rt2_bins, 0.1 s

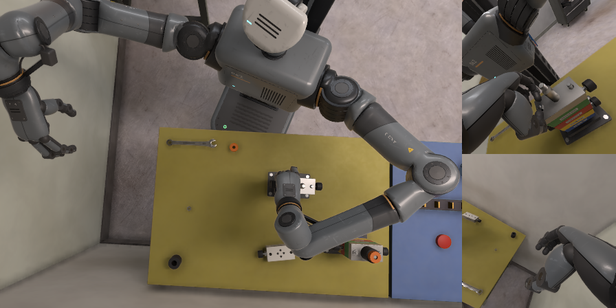R 448 -333 472, -6 16 -98, 94 33 0, 61, tips 17 8 124, 27 85 125, 6 86 124, -13 40 66. L 351 195 183, 0 0 -100, 94 34 -1, 7, tips 17 -30 108, 25 -63 109, 6 -44 74, -13 -40 66. Base. Camera 411 36 1126, -8 -4 -100, -40 92 0

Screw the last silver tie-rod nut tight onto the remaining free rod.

0 128 128 128 128 128 128 94 128 128 128 128 128 128 128 128 128 128 128 128 128 128 133 128 128 127 232 128 129 128 128 127 128 128 128 128 128 128 128 128 128 128
